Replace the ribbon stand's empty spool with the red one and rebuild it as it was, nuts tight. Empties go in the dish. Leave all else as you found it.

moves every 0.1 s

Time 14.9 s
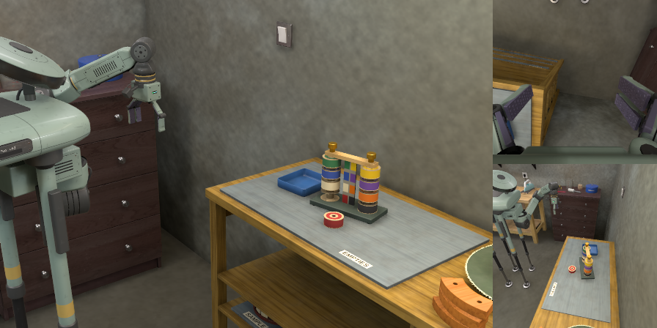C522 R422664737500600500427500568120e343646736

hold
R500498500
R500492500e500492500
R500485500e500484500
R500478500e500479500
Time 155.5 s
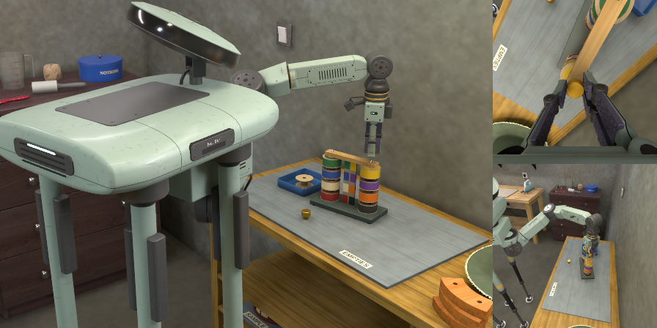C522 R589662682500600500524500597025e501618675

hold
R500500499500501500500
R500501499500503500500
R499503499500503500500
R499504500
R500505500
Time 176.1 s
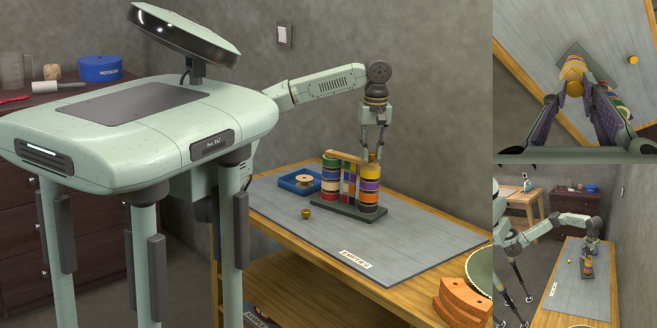C522 R590666682500600500400500504025e504634681

R501500498500555500500e498495499
R500500498500555500500
R500500498500555500500
R500500498499554500500e502505501
R500500498499551500500e498494498
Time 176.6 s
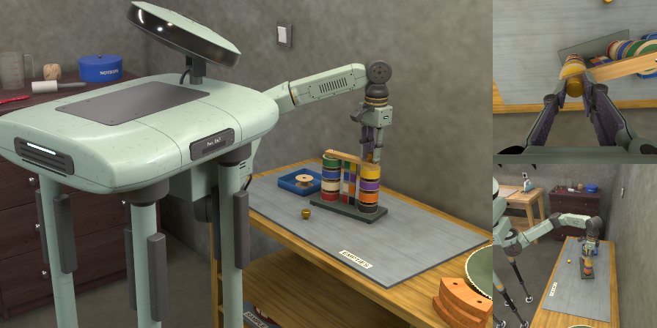C522 R590666682500600500454500589025e505635681

R500500499500532500500
hold
hold
hold
R500500499500500500510
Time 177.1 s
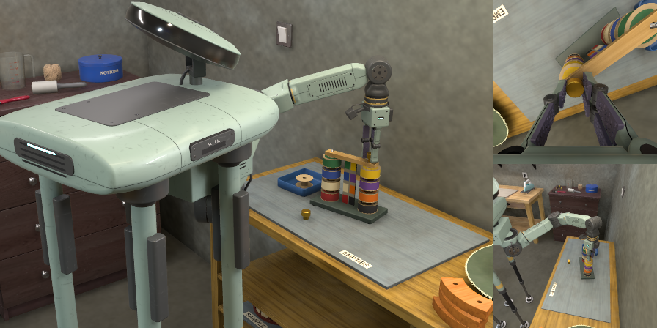C522 R590666682500600500480500598025e504633681

R500500499500500500509
hold
hold
R500500500500489500500
R500500500500469500500
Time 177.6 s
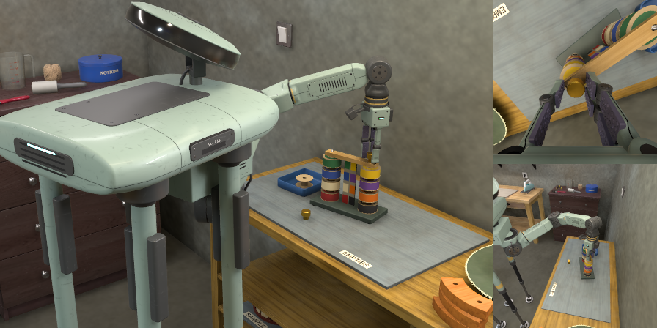C522 R590666682500600500474500597034e504633681

R500500500499455500500
R500499500499452500500
R500500500500452500500
R500500500500450500500
R499500500500451500500
